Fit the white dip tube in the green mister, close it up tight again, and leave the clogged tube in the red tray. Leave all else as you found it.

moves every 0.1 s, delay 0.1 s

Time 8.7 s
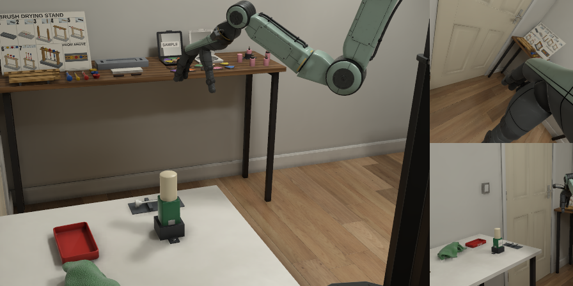C521 R491611662489599499422492562115t519487648i527625649m505626650r484626645e597593619

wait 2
Ri501500500m501500500r500488501
Ri502500500m502500500r500451492
Ri503500500m502500500r502430465
Rm502500500r503442438
Rr503474446
Rr501495471
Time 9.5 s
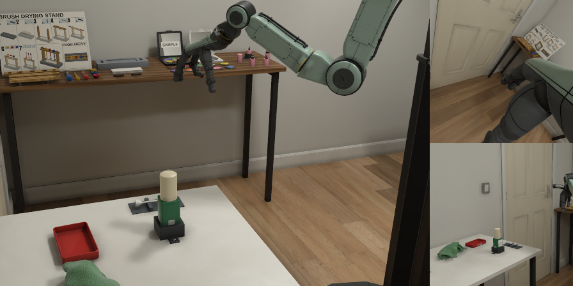C521 R491611662489599499422492562115t519487647i530625649m507626650r486553609e597593619

hold
Ri500499500
R500498493499500501500t500504501i500494501m500496500r500500499
R500495483497499501500t500507501i500491501m500493500
R500492469494498503500t500510501i500489500m500490500
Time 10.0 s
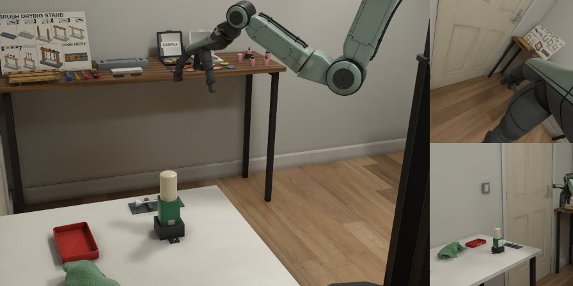C521 R491611661488599498422492562115t520488648i530622650m508625650r487548580e597593619

R501489457491497504500t500510500i500490500m500490500
R501487451489496505500t500510500i500490500m500489500
R500486448487495506500t500510500i500495500m500489500
R500487448486494506500t500505500i500496500m500495500
R500487448485494507500t500505500i500497500m500496500
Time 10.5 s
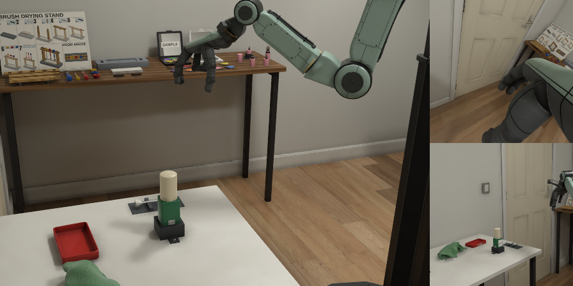C521 R491605637481596481419495558084t520504649i530606650m508608650r487548580e601594615

R500487447484494507500t500511500i500494500m500495499r500500499
R500487447484494507500t500501500i500499500m500498500r500501500
R500487448484494508500t500505500i500497500m500497500r500500499
R500488447484494508500t500496500i501502500m500501501r500500501
R500487447484495507500m500501500
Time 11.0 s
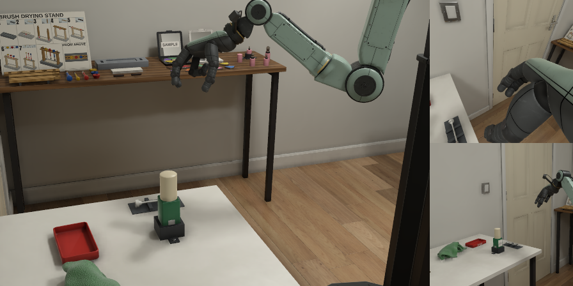C521 R490597607472584453413499550072t520511649i530602650m508603650r487549579e608595611

R500487447484495507500i500502500
R499488447486495507500
R500489449487495506500
R499491455489496505500
R498495464492497504500
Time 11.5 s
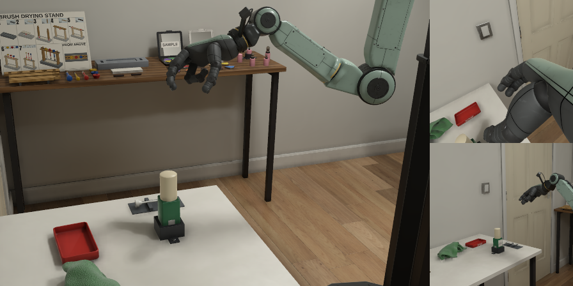C521 R490590578469565431409500541075t520509649i530603650m508604650r487549580e613596609

R496502472494498503500
R494508479496499502500
R495507487498499501500
R498503495
hold
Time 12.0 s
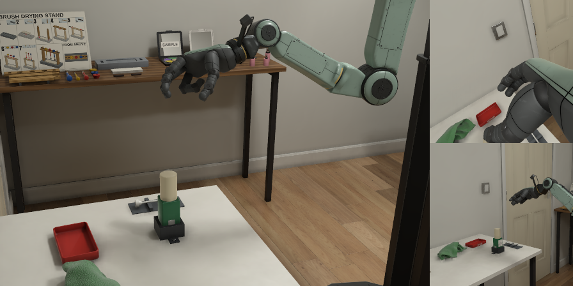C521 R488591563469557424407500538075t520509649i530603650m508604650r487549580e614596608

hold
R500500500
R500502500
R500507500e500507500
R500514500e500515500
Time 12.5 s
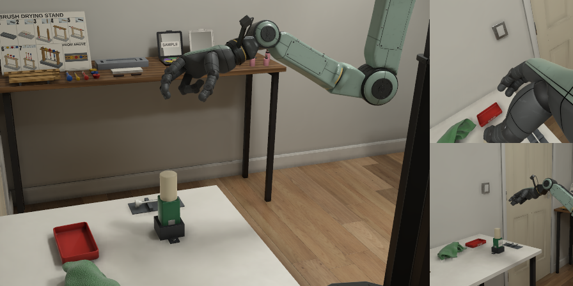C521 R488591563469556424407500538075t520509649i530603650m508604650r487549580e614596608

R500520500e500520500
R500524500e501521500
R500525500e502521500
R500522500e501520500
R500520500e500520500
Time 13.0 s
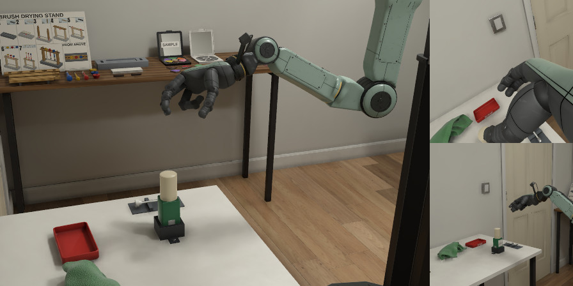C521 R488602563469556424407500538075t520509649i530603650m508604650r487549580e614606608

R500520500e500520500
R500520500e500520500
R500519500e500520500
R500520500e500520500
R500520500e500520500
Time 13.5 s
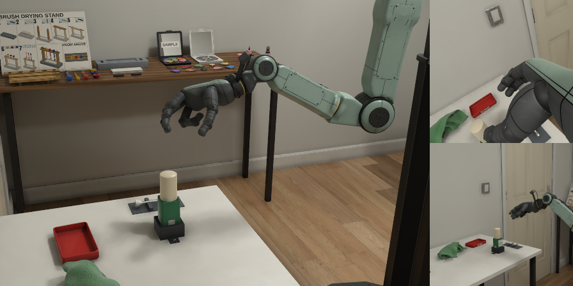C521 R488613563469556424407500538075t520509649i530603650m508604650r487549580e614617608

R500519500e500520500
R500518500e499520500
R500517500e499520500
R500513500e497520500
R500507500
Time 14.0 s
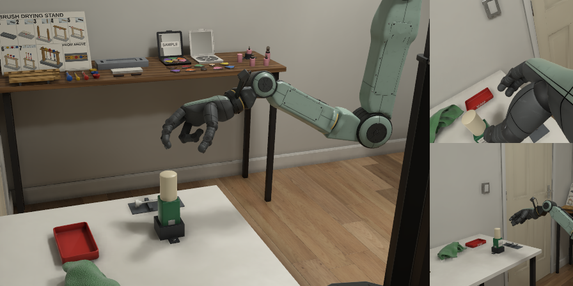C521 R488624563469556424407500538075t520509649i530603650m508604650r487549580e614628608

hold
hold
hold
hold
R498505493
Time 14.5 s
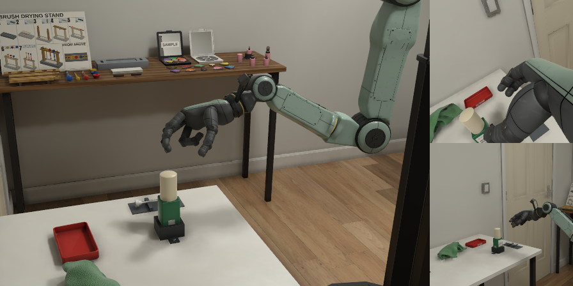C521 R488626563469556424407500538075t520509649i530603650m508604650r487549580e614631608

R496510485
R493514477
R492516474
R494514478
R497510485
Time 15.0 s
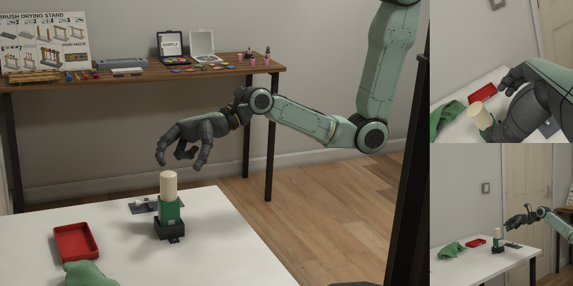C521 R485632552469556424407500538076t520509649i530603650m508604650r487549580e612630607

R499505492
hold
hold
hold
R497504495t500503500i500497500m500497500
R494509488t500507500i500494500m500493500
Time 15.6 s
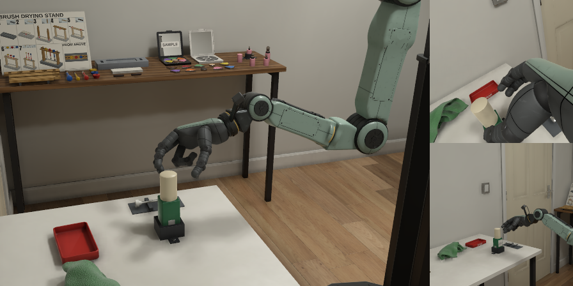C521 R485634550469556424407500538076t520509649i530603650m508604650r487549580e611630606

R493511484t500510500i500491500m500490500
R493512484t500511500i500490500m500489500
R494511486t500510500i500489500m500489500
R495508489t500509500i500489500m500489500
R497506491t500509500i500489500m500489500
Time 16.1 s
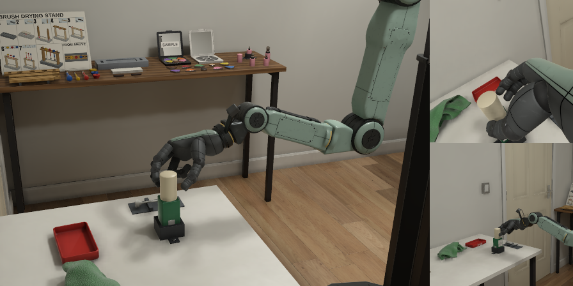C521 R481640542469556424407500538049t520522649i530591650m508590650r487549580e607630604

R498505493t500510500i500489500m500489500
Rt500506500i500494500m500495500
Rt501508498i500497499m500497499r500500499
Rt502525492i499489496m500490495r500500497
R500502498t504539485i498481493m499483492r500500496
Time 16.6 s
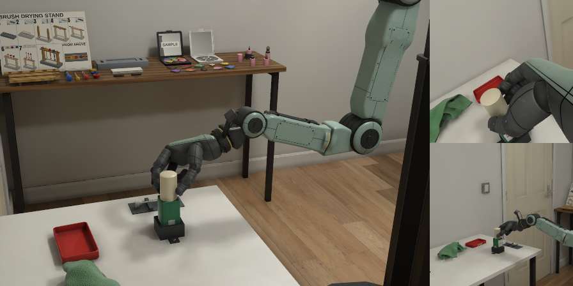C521 R480641540468556424407500538034t520527649i531581651m508581650r487549580e606630604

Rt505542484i497479493m499481492r500500496
Rt505543484i497478493m499479492r500500497
Rr500500497
Rr500500497
Rr500501497
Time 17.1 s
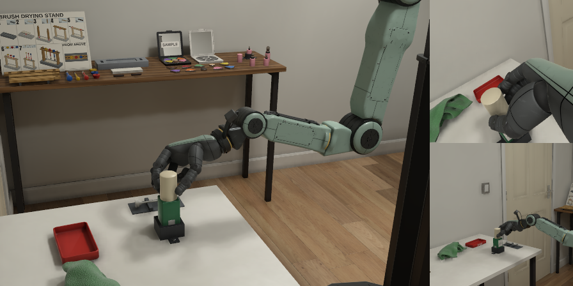C521 R480641539469556424407500538031t519529648i531580650m508580649r487549574e606630604

Rt505543483r500501497
R500501499
R500496499r500501497
R500491499
R499486499
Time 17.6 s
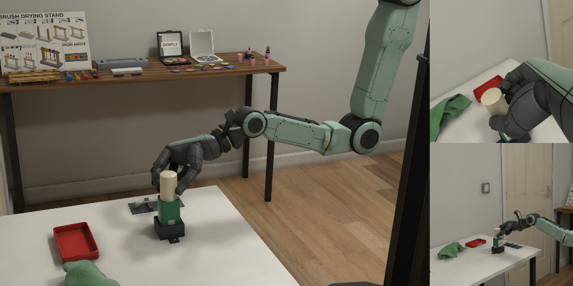C521 R480641539469557424407500538031t519530648i531580650m508580650r487550569e606630604

R500485499m499479491r500501498
R500480500
R500472500
R500463499500501500500
R502457498500503500500
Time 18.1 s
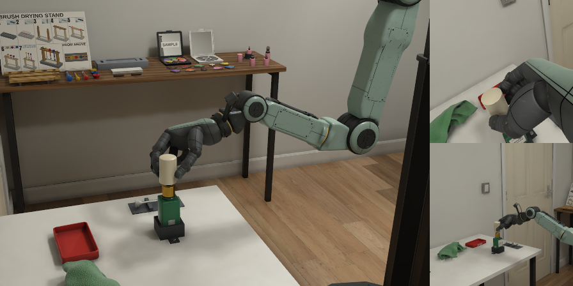C521 R480629539468556424408500538031t519530648i531580650m507580650r486551567e603629603

R505456494500504500500
R508461490500505500500
R509472489500504500500
R509484488500503500500
R509498487500503500500
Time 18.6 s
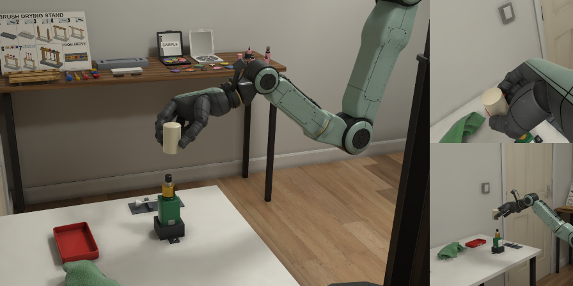C521 R483609535462556426411500545031t519530648i531580650m507580650r486551567e598628598

R510510486500504500500
R511521486500505500500
R512530485499506500500
R513538483499507500500
R514545482500508500500t506542483i496477492
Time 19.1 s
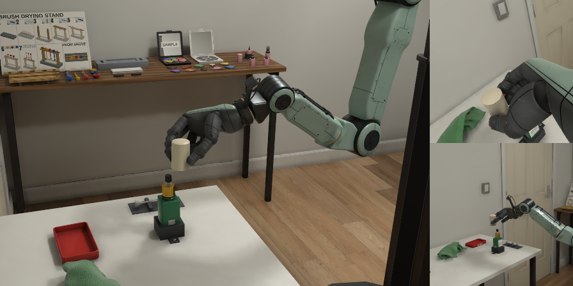C521 R489619527455556430416500554031t519530648i531580650m507580650r486551567e603629597

R515550481500509500500
R515553481500510500500
R514552481500510500500
R513550483500509500500
R510546488500506499500
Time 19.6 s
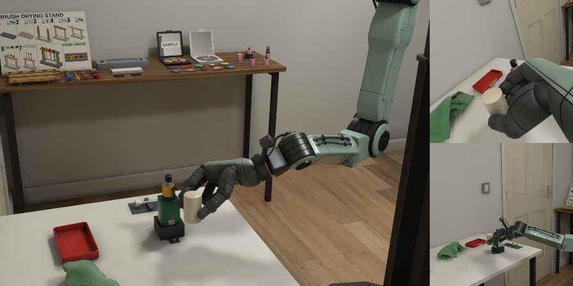C521 R496647517443556439427500568031t521530648i529581650m507579650r486551567e610629597

R506540493500504499500
R502529497
R500519500500501500500
R500512501
R501508500
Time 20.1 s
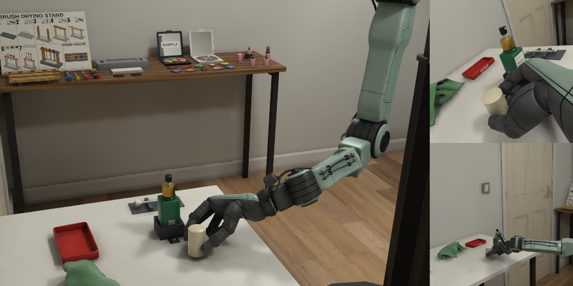C521 R498664515440556443431500572031t521530648i529581650m507579649r486551567e609629594

R501504500500500499500
hold
Rt503542483i498477492
hold
Rt502533490i499482495m500485494
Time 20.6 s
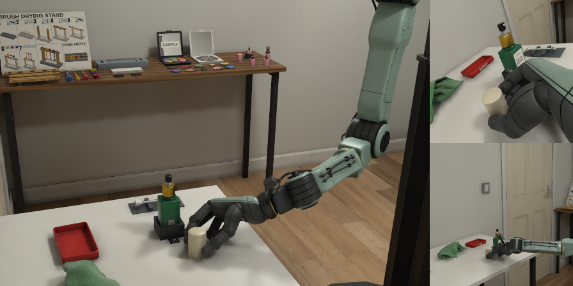C521 R499665515440556443431500572031t521530648i530581650m507579649r486551567e609629594

R500502500500503500500t501511498i499494499m500495499
R500502500500505500500t501500500i499500500m499500500
R500501500t500500499i499501500m500501500
R500501500500502499500i500501500
R500500500t500500499i500501500m500501500
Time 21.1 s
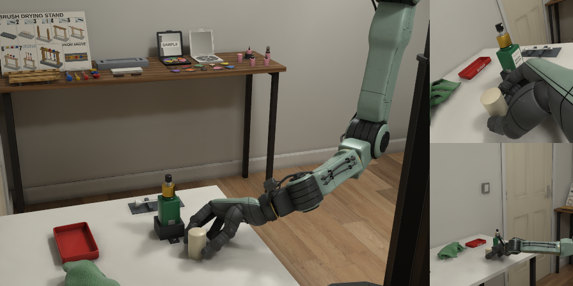C521 R498665515438556446434500575036t521527649i530582650m507581650r486551567e608629592

R501499500500501500500t500499500i500503500m500503500
R501499501500501500500t499495500i500507499m500507499r500499504
R501497501500501500500t499492501i500509500m501510500r500498506
R504489504t499492500i501510500m501511500r500499506
R508479508t499492500i501510500m501510500r500499507
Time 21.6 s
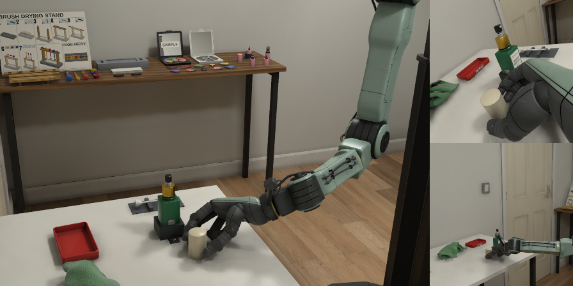C521 R499664515437556447436500577051t520521649i530591650m508590650r487550572e608629592

R509472510503501498500t500494500m500507500r500499506
R506468510506503496500t500496500r500499505
R499467508510504494500
R492466506513505491500
R486461507517505487500r500500501
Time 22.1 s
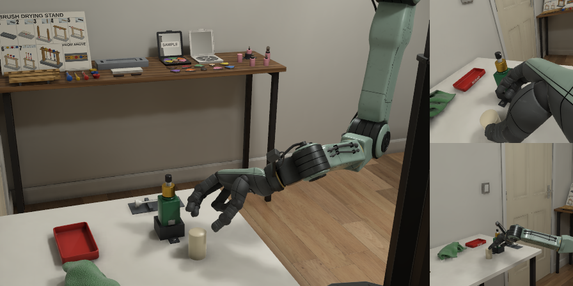C521 R501648521439566456439496579066t520514648i531599650m508599650r487548579e609629593

R484457508519505484500
R484459508517504483500
R484466508514502483500
R484472509512501484500
R484476509510500485500
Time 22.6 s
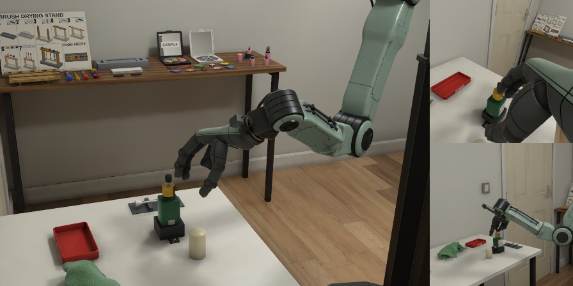C521 R494629526460590483442489581066t520513648i531599650m508599650r487548580e591620574

R484482510507500487500
R484487511506500489500
R484495511505499489500
R482502512504498489500
R480508514504498489500
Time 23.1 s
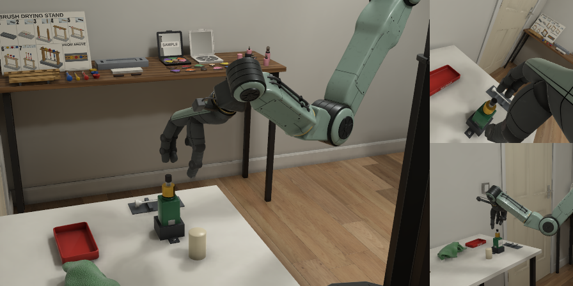C521 R486623533483598495439494579066t520513648i531599650m508599650r487548580e576609566

R480512515504498489500
R486515510503498491500
R493516505502498494500
R498510502501499497500
hold
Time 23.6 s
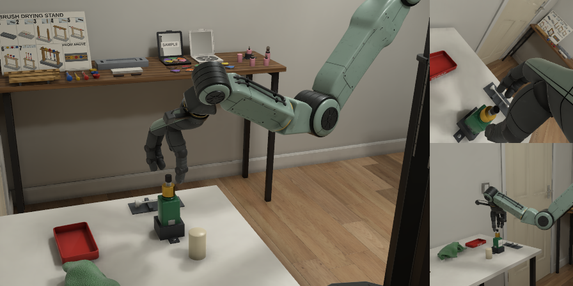C521 R480630538500600500435500576066t520513648i531599650m508599650r487548580e567604567

hold
R500506500500507500500t500502500i500498500m500499500
R500513499500513500500t500506500i500495500m500495500
R500517499500514500500t500509500i500492500m500492500
R500517499500512500500t500511500i500490500m500490500
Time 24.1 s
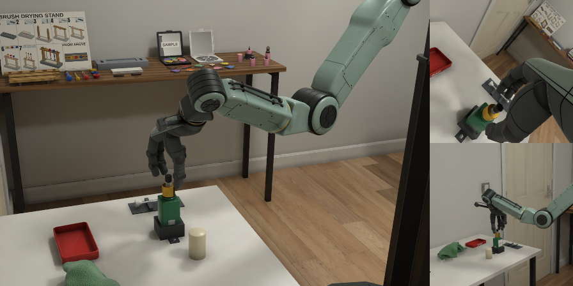C521 R480634538500600500445500584060t520517648i531595650m508596650r487548580e565602566

R500514500500507500500t500510500i500489500m500489500
R500511500t500509500i500489500m500489500
R500506500t500509500i500489500m500489500
Rt500509500i500489500m500489500
Rt500509500i500495500m500495500
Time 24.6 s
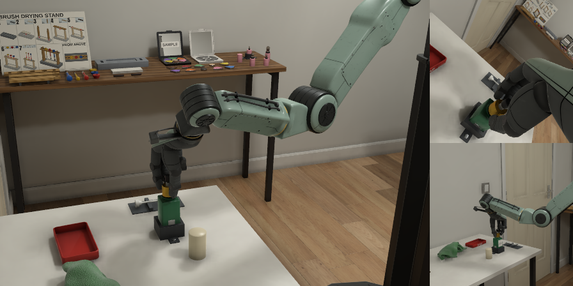C521 R480640538500600500453500588027t520532649i531578650m508578650r487548580e564600564

Rt500498500i500498500m501500500
Rt501514496i499492498m500493497r500500498
Rt503530489i498484494m499485493r500500496
Rt505541482i497479491m498480490
Rm499481491r500500496
Rt505541482i496478492m500480491r500500497
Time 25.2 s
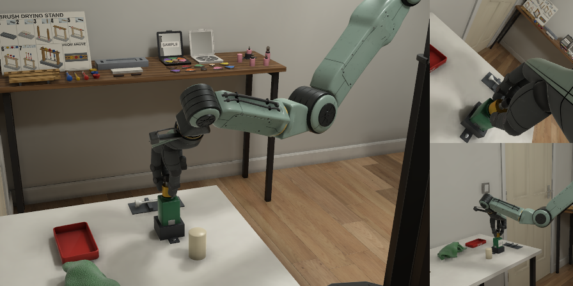C521 R480640538500600500453500588019t520536648i532574650m507574649r487549576e564601565

Rr500500497
Rr500501497
hold
R500500500499499500500r500501497
R500499500499492500500t505540483i494479492m498480491r500501497
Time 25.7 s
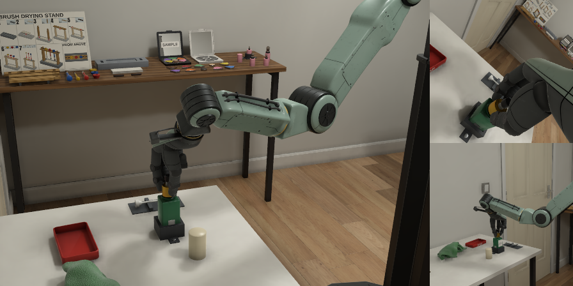C521 R480640538500600500453500588019t520536648i533573650m509574649r487550571e564601564

R499499500500484500500
R499500500500473501500t505539484i495479492m498481491r500501498
R500500500499464501500
R500500500500459500500t506538484i497479492r500501499
R500500500500459500500
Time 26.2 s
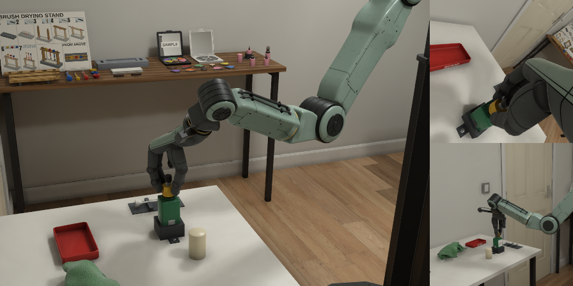C521 R480640538500600500418500557019t520536648i531574650m508574649r487551568e571609571

R500500500499460500500
R500500500499462500500
R500500500500463500500t504537485i495480492m499483492
R500500500500463500500
R500500500499462500500
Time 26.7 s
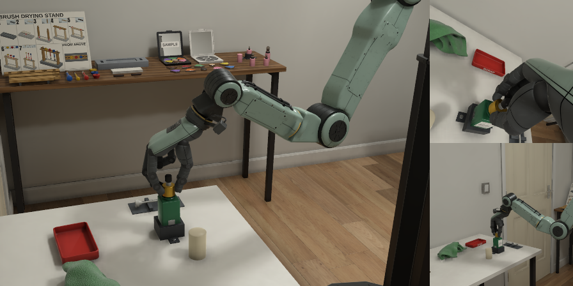C521 R480640538500600501401500487019t520536648i532574650m507574649r487551568e578617584

R500500500499462500500t504538484
R500500500500463500500
R500500500500463500500
R500500500500463499500
R500500500500462499500
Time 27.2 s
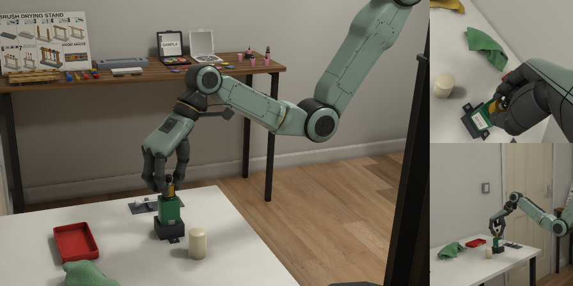C521 R480640538499600500434500425019t520536648i531574650m507573649r487551568e572616591

R500500500499461499500
R500500500499460499500
R500500500500460500500i496478491m500483492
R500500500500461500500
R500499500500462500500
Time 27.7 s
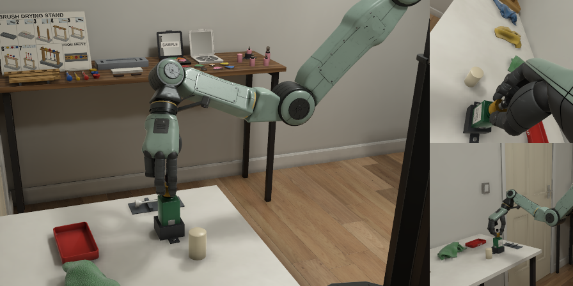C521 R480640538500600500502500400019t520535648i531574650m507573649r487551568e556605591

R500500500500465500500
R500500500501468500500t504539483
R500499500501472500500
R500500500500477500500
R500500500500481500500
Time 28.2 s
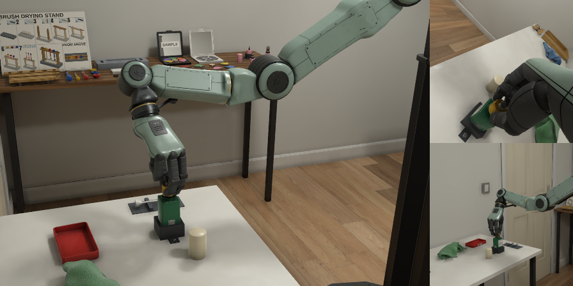C521 R480640538500600500559500419019t521535648i530574650m506573649r487551568e541586585

R500500500501482500500
R500500500501483500500
R500500500500489500500
R500499500500496500500
Rt503540483i497477491
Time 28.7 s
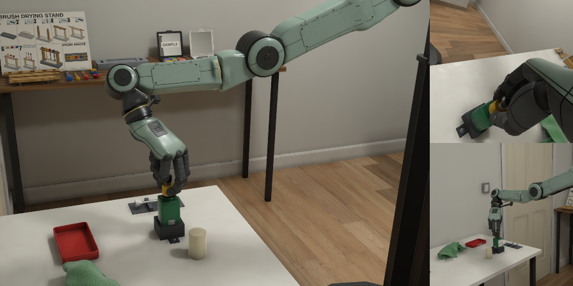C521 R480640538500600500579499438019t521536648i530574650m506573649r487551568e533570580

hold
Rt502532488i497482493m500486494
R500500500500502500500t501513497i498493498m500494498
R500500500500505500500t501500500i499500500m501500500
R500500500500507501500t500499500i500501500m500501500
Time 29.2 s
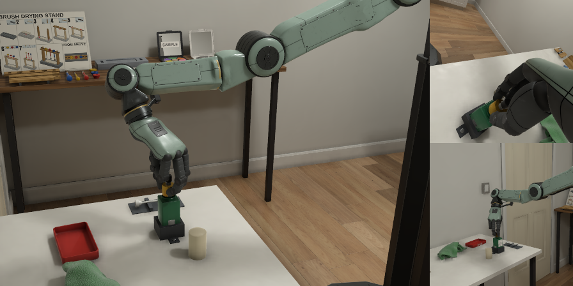C521 R480640538501600500577500437020t520535649i531575650m506574650r487551568e533570580

R500500500500510501500i500501500
R500500501500516500500t500500499m500500499
R500500500500522500500t501499499i499502499m500502499
R500500500500525500500t501496500i499506500m500506500r500499503
R500500500499527500500t500496500i500506499m501506500r500499506
